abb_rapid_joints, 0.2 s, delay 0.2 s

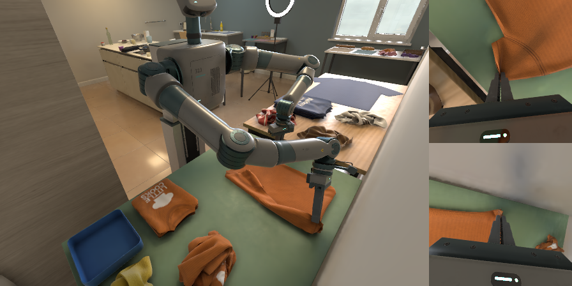R joints 73 4 -91 66 49 -98 59, 731 -74 59, 26 -45 -85, 0 -88 47, 3. L joints 78 53 -114 132 61 -71 58, 398 255 17, 0 0 -100, -47 -88 0, 4. Torso joints 719. Base. Camera 782 -616 699, -59 57 -57, 72 70 -4
T_ROB_R: MoveAbsJ [72.6,4.4,-91.0,65.8,48.7,-98.1,59.1], vmax, fine, tool0;
T_ROB_R: g_MoveTo 3.1;
T_ROB_L: MoveAbsJ [78.0,53.1,-114.0,132.2,60.8,-71.1,57.7], vmax, fine, tool0;
T_ROB_L: g_MoveTo 4.0;
Set_torso [718.6];
Set_base [0.0,0.0,0.0];

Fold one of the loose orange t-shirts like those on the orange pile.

T_ROB_R: MoveAbsJ [70.8,-8.2,-97.4,48.4,44.3,-100.0,55.5], vmax, fine, tool0;
T_ROB_R: g_MoveTo 0.3;
T_ROB_L: g_MoveTo 6.3;
Set_base [0.2,0.0,0.0];
